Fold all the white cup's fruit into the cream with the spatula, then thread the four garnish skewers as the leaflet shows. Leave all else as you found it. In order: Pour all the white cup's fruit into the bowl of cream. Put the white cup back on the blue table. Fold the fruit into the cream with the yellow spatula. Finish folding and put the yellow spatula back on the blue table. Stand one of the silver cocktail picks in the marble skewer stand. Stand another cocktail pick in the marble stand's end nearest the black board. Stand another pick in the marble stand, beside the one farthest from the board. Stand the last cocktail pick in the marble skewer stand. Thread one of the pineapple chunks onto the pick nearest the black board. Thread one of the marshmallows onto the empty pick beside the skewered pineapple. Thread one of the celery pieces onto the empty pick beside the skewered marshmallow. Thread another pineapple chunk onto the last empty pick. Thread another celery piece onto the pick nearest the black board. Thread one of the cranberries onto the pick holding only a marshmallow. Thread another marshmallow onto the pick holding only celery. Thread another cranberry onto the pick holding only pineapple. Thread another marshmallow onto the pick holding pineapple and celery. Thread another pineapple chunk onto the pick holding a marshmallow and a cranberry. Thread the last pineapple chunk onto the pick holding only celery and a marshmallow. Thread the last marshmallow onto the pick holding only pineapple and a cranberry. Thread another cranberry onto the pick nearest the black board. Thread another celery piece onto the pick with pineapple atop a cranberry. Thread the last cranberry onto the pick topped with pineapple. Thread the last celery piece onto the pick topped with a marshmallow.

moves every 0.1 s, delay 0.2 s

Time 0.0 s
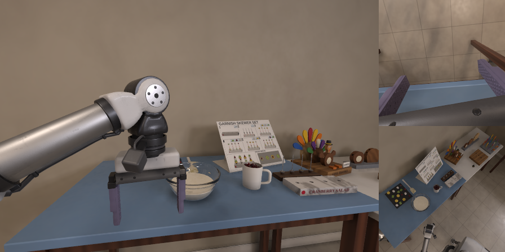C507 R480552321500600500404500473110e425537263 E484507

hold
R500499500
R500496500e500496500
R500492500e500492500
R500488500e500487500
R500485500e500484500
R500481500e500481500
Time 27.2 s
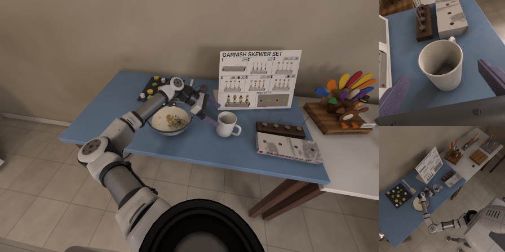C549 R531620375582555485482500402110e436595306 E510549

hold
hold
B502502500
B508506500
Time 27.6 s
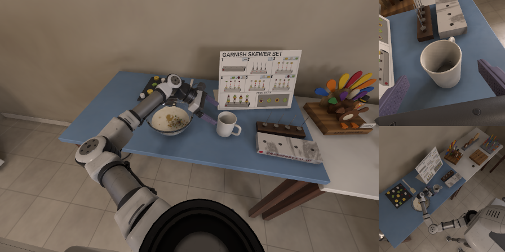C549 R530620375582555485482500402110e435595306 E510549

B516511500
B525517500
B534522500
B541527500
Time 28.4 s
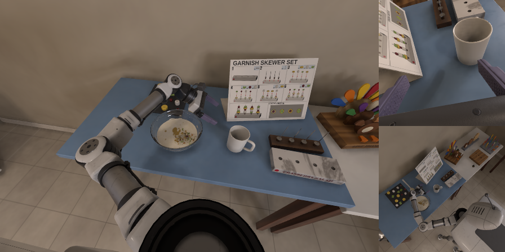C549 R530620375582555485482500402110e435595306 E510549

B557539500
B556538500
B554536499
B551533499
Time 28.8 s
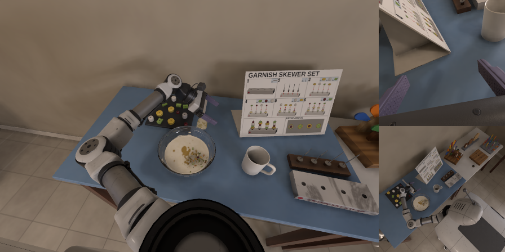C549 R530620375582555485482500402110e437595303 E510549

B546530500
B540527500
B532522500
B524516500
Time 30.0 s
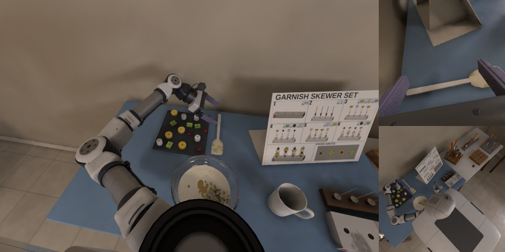C549 R530620375582555485482500402110e436595306 E510549

R500500489503512504460
R500501486504518505500
R500503483505524507460
R501504482506528508460
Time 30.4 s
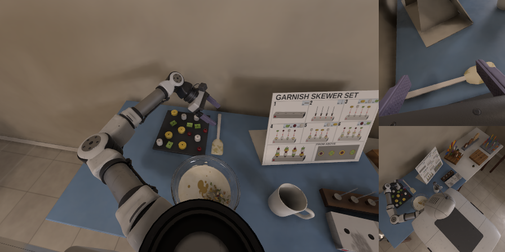C549 R530620370574561471461503408083e438592310 E510549

R501504483507530509460
R502505486508531508500
R503506491509531508500
R504507494509530507500
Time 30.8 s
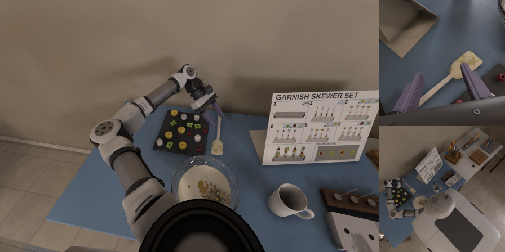C549 R531622364552571453429505430044e447586319 E510549

R505508498509530506500
R506509501510530506500e529478519
R507510505510530505500e529470518
R507509508510530504500e529467514
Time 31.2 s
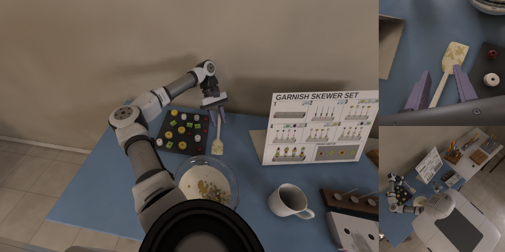C549 R533626363522582447405505468036e458580327 E510549

R507509510509526503500e526477511
R507507510508521503500
R506505507506515502500
R503504504504509501500
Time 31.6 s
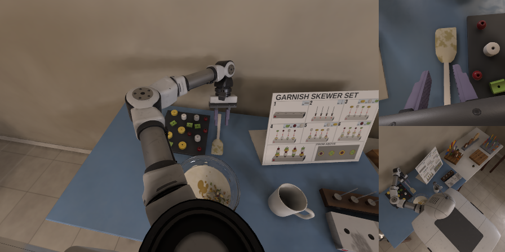C549 R536630367498589455400501506036e470570333 E510549

R501502502502504500500
hold
hold
hold
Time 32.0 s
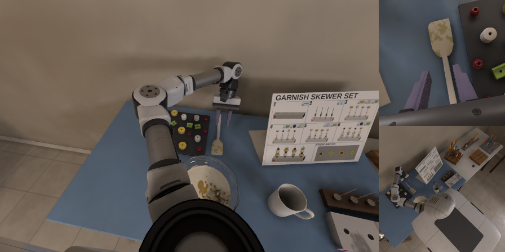C549 R537631368494591458401500515036e472570334 E510549

hold
R500503502
R499507506500501500500
R498514510
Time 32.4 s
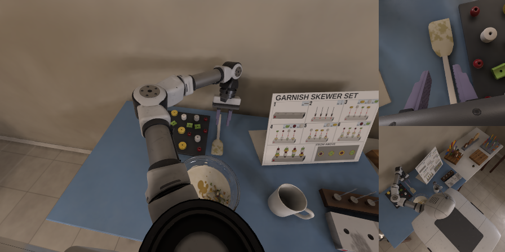C549 R537631368494591458401500515036e472570334 E510549

R498520513500501500500
R498524512500501500500
R498524508500501500500
R499521504
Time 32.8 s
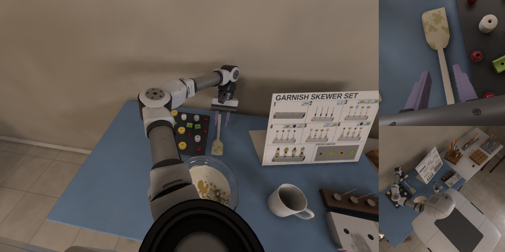C549 R536640373493590458401500517036e475575335 E510549

R500516502
R500509500
R500503500
hold
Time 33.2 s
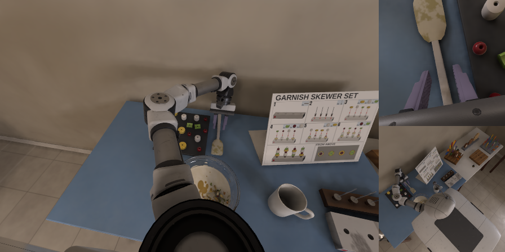C549 R536646374493590458401500517036e476578335 E510549

hold
R500501500
R500503501
R500505501
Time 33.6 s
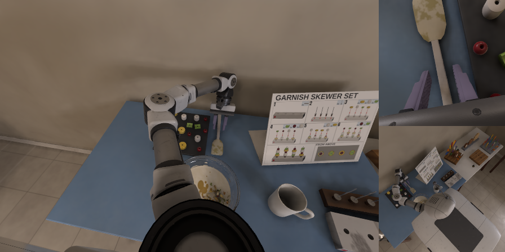C549 R536646374493591458401500517036e476578335 E510549

R500505500
R500505500
R500505500
R500505500
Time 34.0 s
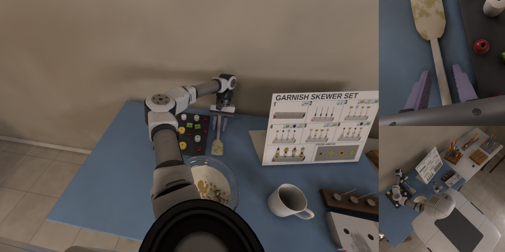C549 R536648374493591458401500517036e477579335 E510549

R500505500
R500500500
hold
hold
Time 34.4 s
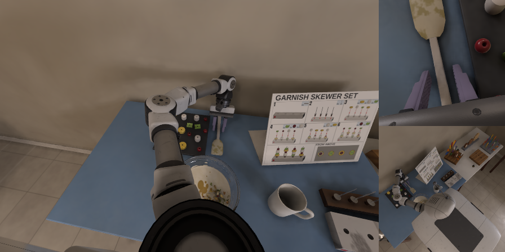C549 R536649374493591458401500517036e477580336 E510549

hold
hold
hold
R500500499
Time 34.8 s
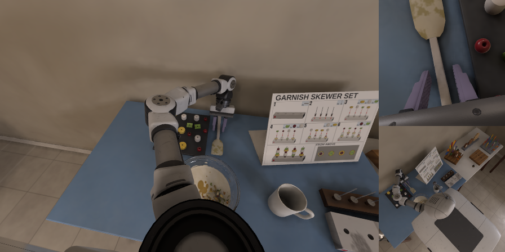C549 R536649374493591458401500517036e477580335 E510549

R500499499500500500464
hold
hold
hold
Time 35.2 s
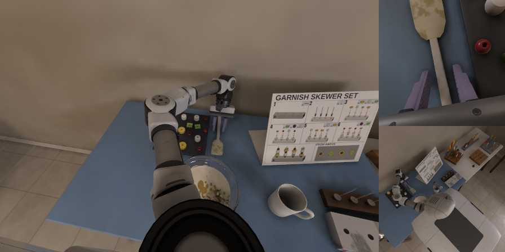C549 R536649374493591458401500517036e477580335 E510549

hold
hold
hold
hold
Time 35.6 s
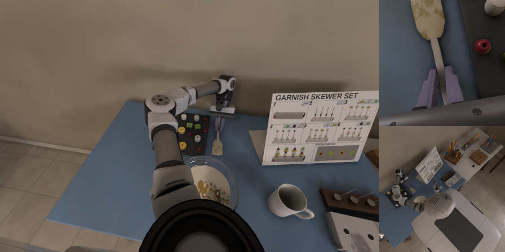C549 R536649374493591458401500517012e477580335 E510549

R500494500
R500485499
R500473497502497501500
R500465495504492502500
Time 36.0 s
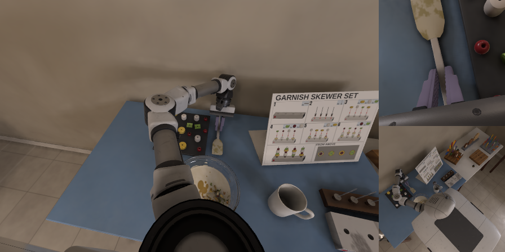C549 R536646374493591458401500517012e476578335 E510549

R499468490506485503500
R499477486509479504500
R498482483511473505500
R498483481512470505500
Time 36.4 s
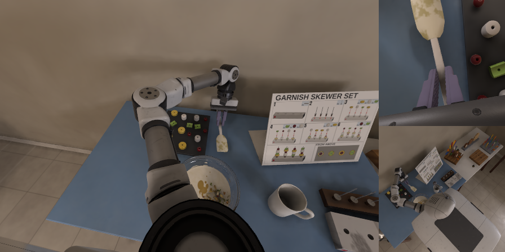C549 R535634370496594466400495496012e468570332 E510549

R497483480513469506500
R497483479513468507500
R496482479512468507500
R496481479511468508500
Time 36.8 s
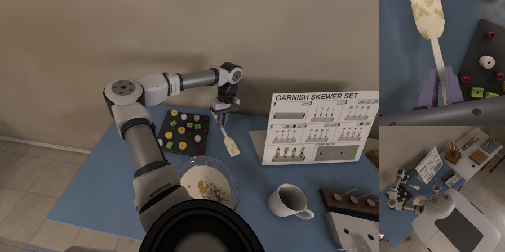C549 R534626361499599484413491452012e457559325 E510549

R495481478509468510500
R494482476507468511500e502479494
R494482475506468512500e503493499
R494481476504468513500e507495502
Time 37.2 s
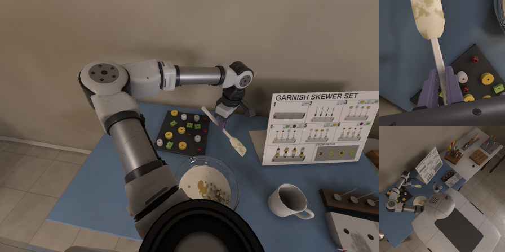C549 R532618350488599496451491413012e455547320 E510549

R494480475502468514500e513485502
R494480474500468515500
R494481473498468515500
R494481473497468515500e513493503
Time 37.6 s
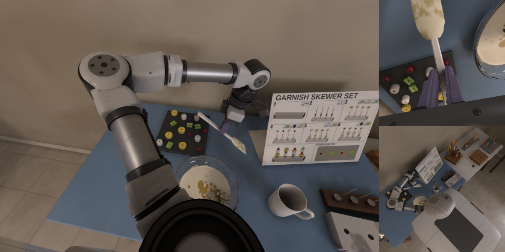C549 R529611341473596491492488401012e460541321 E510549

R495480472496469515500e510496503
R496481472496469515500
R495481472495468515500e504492498
R494482472494468514500e497500498
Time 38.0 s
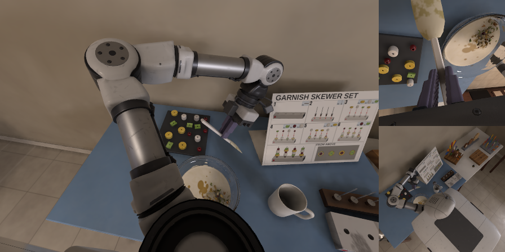C549 R527601327460586468546488412012e464536321 E510549

R493484473493469512500e491500495
R492485473492468511500e484506494
R491486473490468510500e477507490
R489487475489468509500e470512487
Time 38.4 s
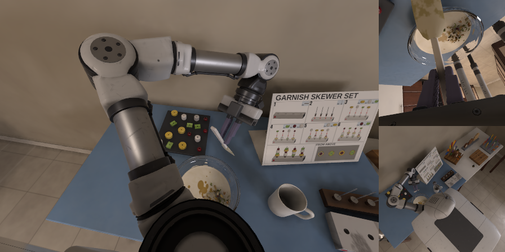C549 R524595317465576445578491439012e460536319 E510549

R488489476488468508500e466509481
R487491476487468506500e461513475
R486493478486468504500e457517469
R485494480486469503500e457513462
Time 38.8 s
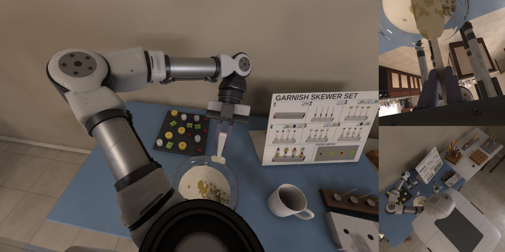C549 R519590306489561422598495483012e446540310 E510549

R486495483487472502500
R488496486490476501500e468508461
R491497491493484501500e476515473
R494498495495490500500e484515483
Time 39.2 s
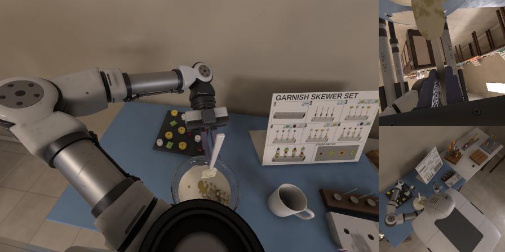C549 R513588298525545414596499528012e430545294 E510549

R498500498e492508492
Re498503498
hold
hold
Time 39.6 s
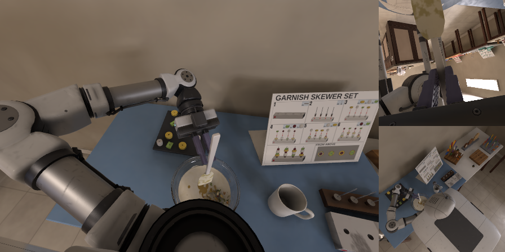C549 R512588297530542415594500533012e426549289 E510549

R503506500
R506514501500499500500
R505519508
R500521515
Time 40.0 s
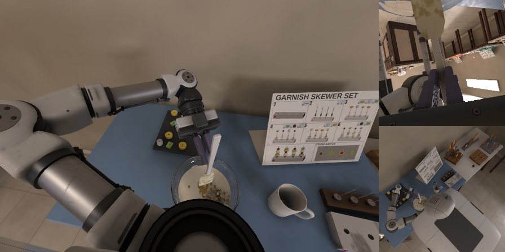C549 R514590298531542415594500534012e427550291 E510549

R492521518
R485519515
R482515501
R484512486
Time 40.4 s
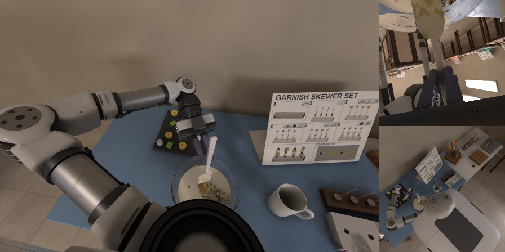C549 R510600304531542415594500534012e427555294 E510549

R496510472
R509508466
R519505472
R524502485
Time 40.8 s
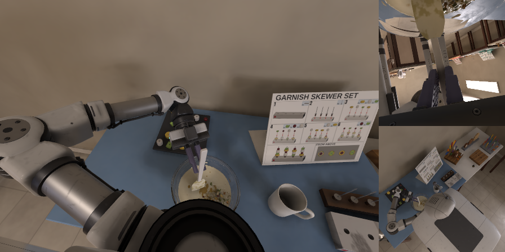C549 R510604293531543415594500534012e423557288 E510549

R522501504
R515501521
R503501532
R491501535
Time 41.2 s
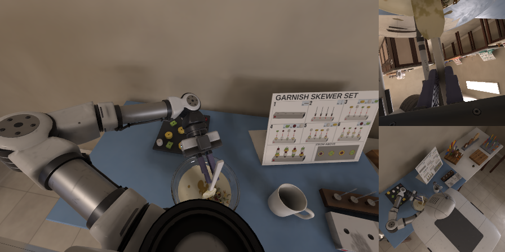C549 R517604295531542415594500534012e426558295 E510549

R480501528
R475501515
R478501496
R485502480
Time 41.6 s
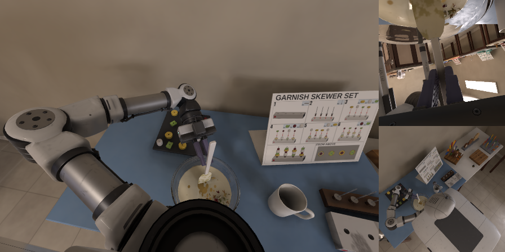C549 R509605306531542415594500534012e427559296 E510549

R497502468
R509501465
R520500472
R525501485
